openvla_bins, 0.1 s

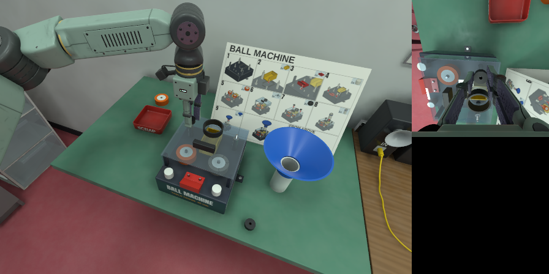R -44 -56 594, -3 67 74, 30 -70 65, 26. Base. Camera 556, 3 -67 -75

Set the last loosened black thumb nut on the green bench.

128 128 128 128 128 128 34 128 128 128
